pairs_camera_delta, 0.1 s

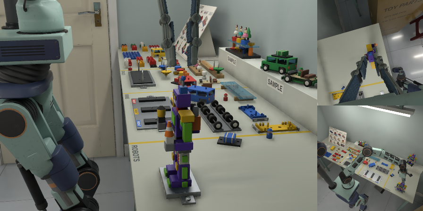R 39 -88 590, 5 100 3, -99 5 -13, 22. Base. Camera 349, -1 -95 -32

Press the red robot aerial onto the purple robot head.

position x=-8 y=-27 z=+41 rotation rx=+0.0 ry=-0.9 rz=-0.3 | base forward=+0 left=+0 turn_left=+0.0
